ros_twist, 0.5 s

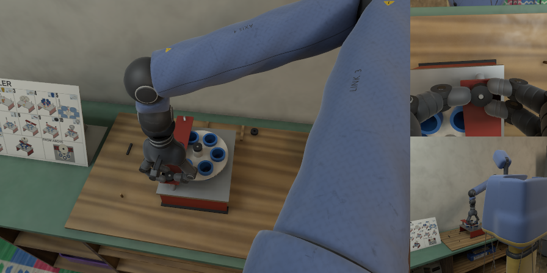R 556 -70 171, -2 0 -100, 22 97 0, 17, tips 0 -21 158, 15 20 160, -15 19 159. Camera 141 -215 907, 61 6 -79, 4 -100 -4

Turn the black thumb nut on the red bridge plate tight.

twist: {linear: {x: -0.002, y: 0.004, z: 0.000}, angular: {x: -0.02, y: -0.01, z: -1.77}}
gripper: {position: 0.002}
thumb: {thumb_x: 0.000, thumb_y: 0.000, thumb_z: 0.000}
index: {index_x: 0.000, index_y: 0.000, index_z: 0.000}
middle: {middle_x: 0.000, middle_y: 0.000, middle_z: 0.000}
